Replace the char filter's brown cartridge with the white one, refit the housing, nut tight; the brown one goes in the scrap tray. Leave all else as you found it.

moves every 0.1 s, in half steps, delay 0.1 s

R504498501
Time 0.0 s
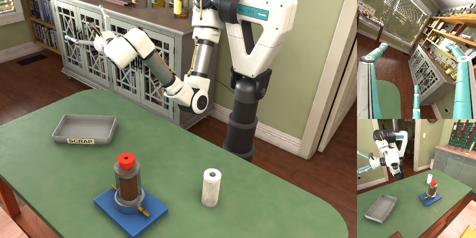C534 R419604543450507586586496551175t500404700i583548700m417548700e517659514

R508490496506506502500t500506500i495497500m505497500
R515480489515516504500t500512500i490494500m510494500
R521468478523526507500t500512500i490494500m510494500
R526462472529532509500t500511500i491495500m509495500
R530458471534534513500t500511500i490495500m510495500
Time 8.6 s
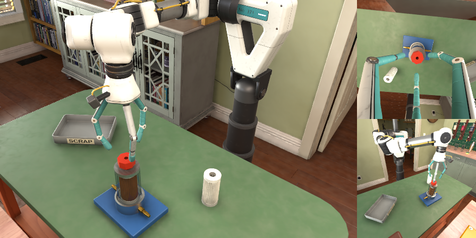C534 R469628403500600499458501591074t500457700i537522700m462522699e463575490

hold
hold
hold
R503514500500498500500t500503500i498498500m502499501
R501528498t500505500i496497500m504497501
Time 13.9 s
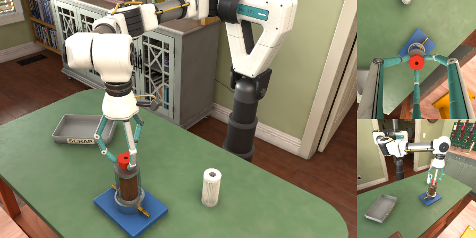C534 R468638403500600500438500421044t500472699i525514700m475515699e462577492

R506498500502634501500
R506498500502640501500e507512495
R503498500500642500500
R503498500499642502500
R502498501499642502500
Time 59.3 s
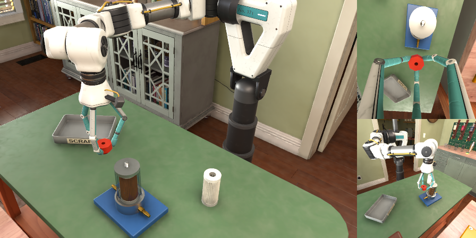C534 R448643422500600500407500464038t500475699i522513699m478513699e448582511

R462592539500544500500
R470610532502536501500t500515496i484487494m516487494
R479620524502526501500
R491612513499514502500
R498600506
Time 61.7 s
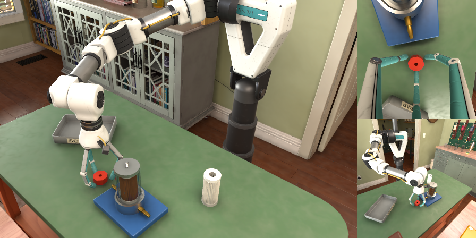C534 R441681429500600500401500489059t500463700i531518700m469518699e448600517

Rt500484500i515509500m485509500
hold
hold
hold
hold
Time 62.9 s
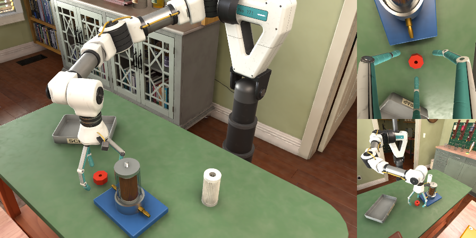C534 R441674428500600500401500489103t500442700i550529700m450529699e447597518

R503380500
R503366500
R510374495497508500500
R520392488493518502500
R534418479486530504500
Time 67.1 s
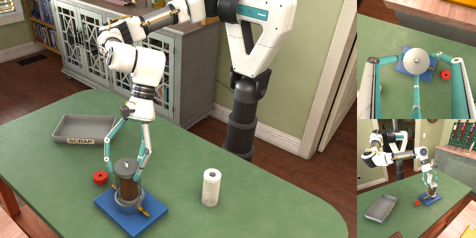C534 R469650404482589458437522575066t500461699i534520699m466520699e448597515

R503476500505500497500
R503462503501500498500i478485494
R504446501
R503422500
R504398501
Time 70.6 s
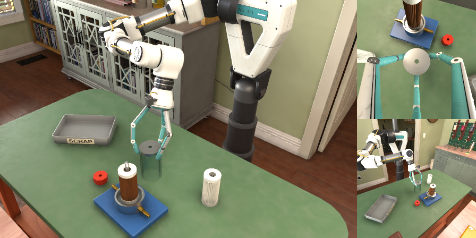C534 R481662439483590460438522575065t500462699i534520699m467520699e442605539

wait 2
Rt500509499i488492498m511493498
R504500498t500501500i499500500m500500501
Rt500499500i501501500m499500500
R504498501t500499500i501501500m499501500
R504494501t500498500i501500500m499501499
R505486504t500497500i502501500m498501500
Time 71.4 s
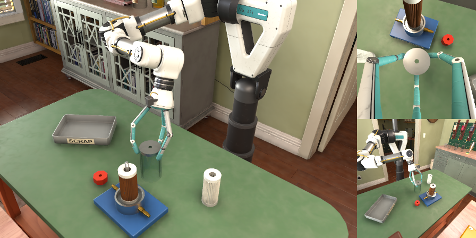C534 R481662439483590460438522576070t500459699i536521699m465521699e442605539

R506470502t500492500i506503500m494503500
R506450502t500494500m494503500
R504426498i503502500
R501408490
R492406467499500502500
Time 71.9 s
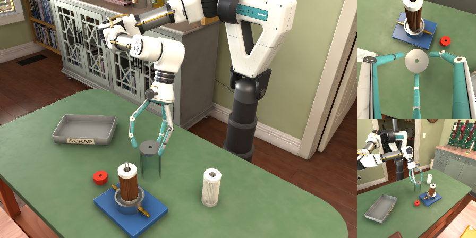C534 R482655439483590460438522576083t500452699i542524699m459524699e442602538

R481414439
R473428414496500502500
R468438402496500502500
R468444399496500502500
R468450399496498502500
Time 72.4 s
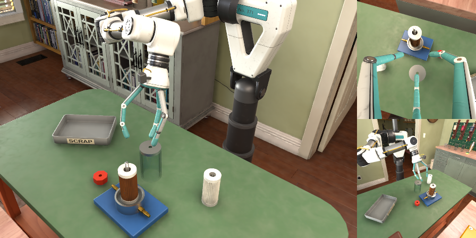C534 R477638426483590459438522575083t500452699i542524699m459525699e442593528

R469458403495498503500
R472470413
R478492434
R486510454496500502500
R494514476
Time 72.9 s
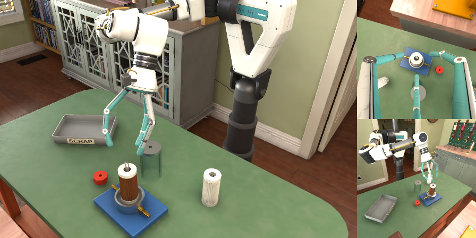C534 R470631405482589457437523574083t500452699i542524699m459525699e447589514

R499510492
hold
hold
hold
R503526503t500503500i498499500m502498500
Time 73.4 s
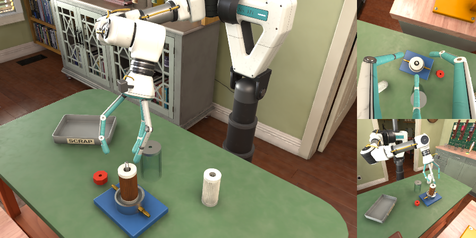C534 R469633403482588456437524574083t500452699i542524699m459525699e447590514

R503554503t500505500i496498500m504497500
R503578503i496498500
R503580500t500505500i496498500m504498500
R503570500t500505500i496497500m504498500
R504556501t500505500i496497500m504498500
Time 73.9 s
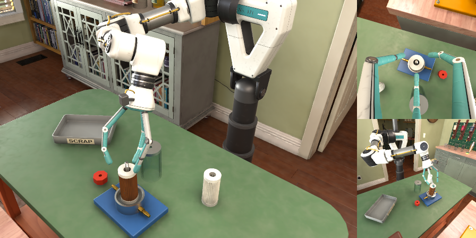C534 R469643404482588456437524574073t500458699i538522699m463522699e447595516

R504534501t500504500i496498500m504498500
Rt500504500i496498500m504498500
R503502500t500504500i496498500m503498500
Rt500504500i496498500m503498500
Rt500504500i496498500m503498500
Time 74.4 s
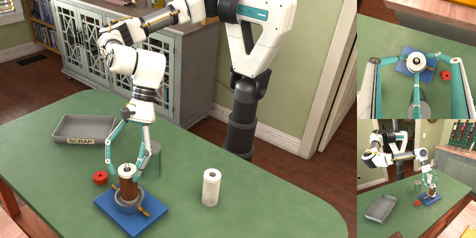C534 R469651404482588456437524574058t500466699i531518699m469518699e448598517

Rt500504500i496498500m503498500
Rt500504500i496497500m503498500
Rt500499500i496497500m503498500
R503496500506500500500i496497500m503498500
R501492498511500496500t500504500i496497499m503498500
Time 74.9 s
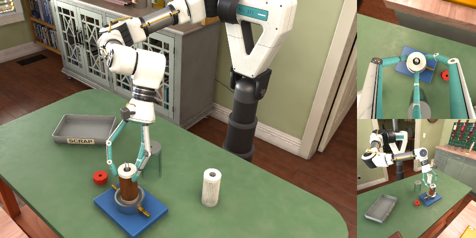C534 R469651404482588456437524574050t500469699i526515700m472516699e448598517

R504486498t500513498i486492496m513492497
R504476498t500521495i476487492m523487493
R504462501t500521494i474484490m526485491
R504442501i475483490
R504418501m526486491
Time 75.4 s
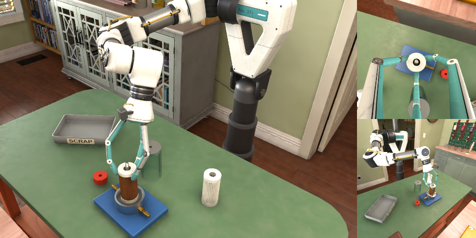C534 R469648404483590461437521575045t500472699i523516699m474515699e448595514

R506396500
R506374502i476482491
R504374501
R503378500
R503398500
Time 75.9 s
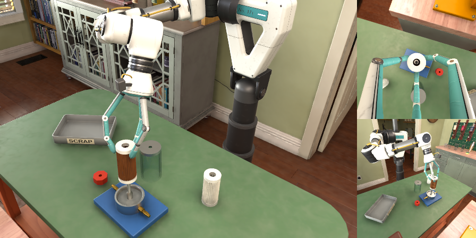C534 R469625404483590460437522575044t500472699i524515699m475515699e448583511

R503430500
R504464501
hold
hold
hold
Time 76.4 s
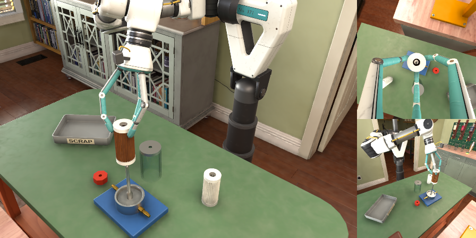C534 R469615404483590460437522575044t500472699i524515699m475515699e448578510

R489496525500506500500m526487491
R474496552501512498500
R454496585501518498500
R444496602503522500500
R438504613503524500500
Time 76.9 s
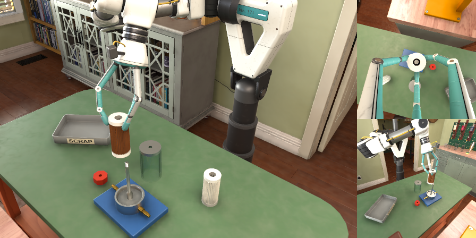C534 R464614413481590462443522579044t500472699i524514699m476516699e445579516

R438514616504526498500
R440526614504524498500e470526606
R439530611503524500500
R441534610503524500500i475484491
R441534610500526500500
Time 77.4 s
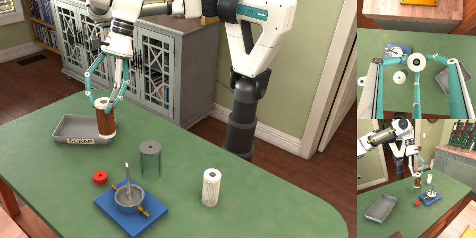C534 R448620439475591467460521589044t500472699i524515699m476516699e437583542

R441536610500526500500
R441536610502524501500
R441538610502524501500
R441540610502524501500
R442542608502526501500
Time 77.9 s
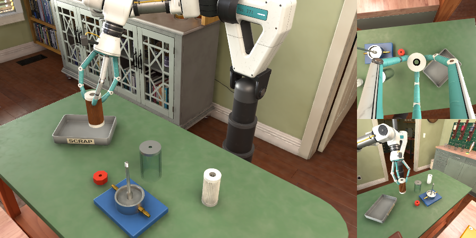C534 R434628463469591472476521595044t500472699i524515699m476516699e437585566

R442546608502524501500
R445552605500524503500
R446560601499522502500
R452574590499520502500
R459586576499516502500
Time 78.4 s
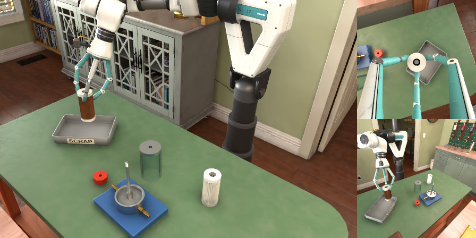C534 R421641486464591478493521598044t500472699i524515699m476516699e442586589

R474592549499510502500
R489588525
R500574506
R503560500
R504544498t500518495i475485491
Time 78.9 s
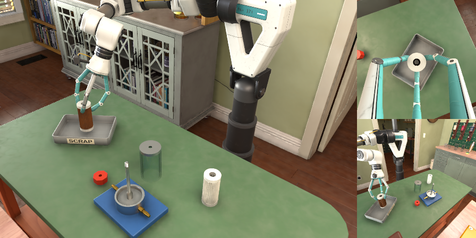C534 R417659492463590479497522598044t500472699i525515699m476516699e445588596

R504532501
hold
R504506501i473485491m524486492
hold
hold
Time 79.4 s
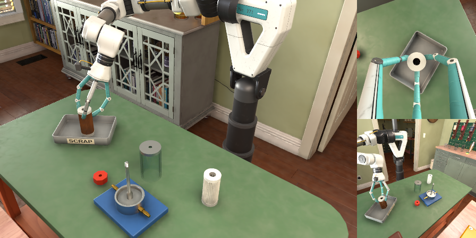C534 R417662492462590479497522598044t500471699i525514699m477515698e445589596

Rt500510498i486493496m512493497
R504502501t500501500i500500501m501500500
R504500501t500499500i501500500m499501500
R504496501t500499500i501501500m498501500
R507492501t500499500m498501500
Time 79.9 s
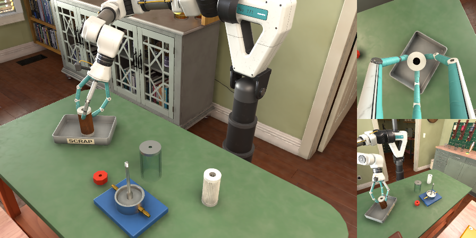C534 R417662492463590479497522598049t500469699i528514700m475516698e445589596

R507484501t500498500i501502500m498501500
R507468501t500491500i507505500m492504501
R506446500t500486500i511507500m487506501
R514422493500498500500t500487500i512507500m486506501
R527410484500494500500
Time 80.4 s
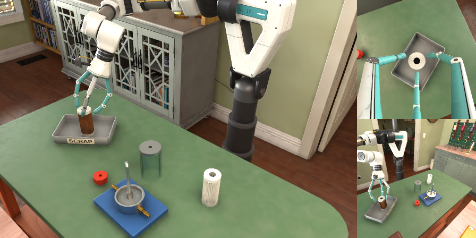C534 R418655492463590479497522598076t500455699i539522700m462522699e445588596

R552418463501488498500m496502500e486486473
R576438444503480497500i501501500
R594460430503476497500
R602476424503472497500
R604484423501472498500
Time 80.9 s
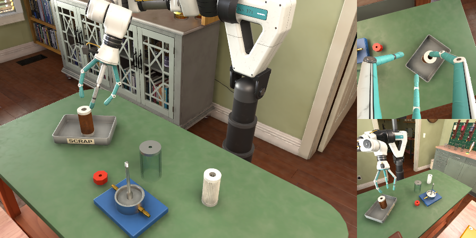C534 R433643481467591475484521597083t500452699i542524700m458524699e441588585

R606488425501472498500
R606492425501472498500
R604494423501472498500
R604496423500472497500e493514413
R603498425500472497500
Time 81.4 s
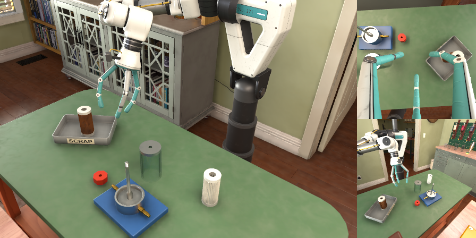C534 R455642464474592470465520591083t500452699i542524700m458524699e438592564

R605498426498472499500
R606498425498470499500
R604498423497470500500
R604498423497472500500
R603498425497472500500
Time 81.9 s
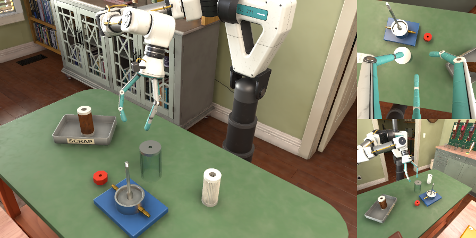C534 R477642448481592464446521582083t500452699i542524700m458524699e439595542

R605500426497472500500
R603500425496472502500
R605502426496472502500
R603504425494472500500
R606504425494472500500
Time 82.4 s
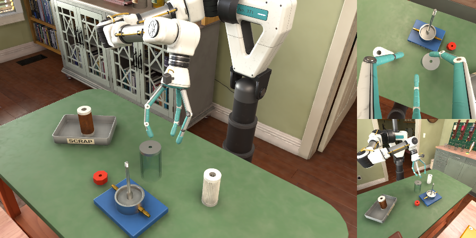C534 R499642431489591459431522569083t500452699i542524700m458524699e446597521

R603506425493472502500
R602510426493472502500
R596514430493474502500
R587520438495476503500
R567526452495482503500
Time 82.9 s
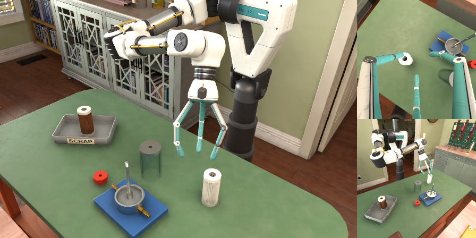C534 R520645415496589454418523553083t500452699i542524700m458524699e456599504

R547530469496488502500
R526522485
R512512495
hold
hold
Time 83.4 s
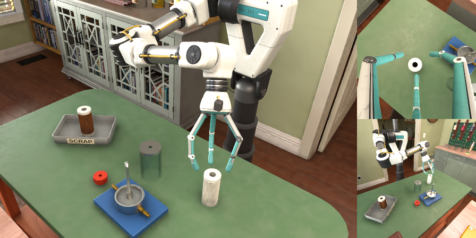C534 R526649411498588453415524548083t500452699i542524700m458524699e459601500

R503498500
R503502503t500503500i497499500m502499500
R508518506t500505500i495498500m504497500
R511538512
R511554512t500505500i496497499m504498500
R508558506t500505500i496497499m504498500
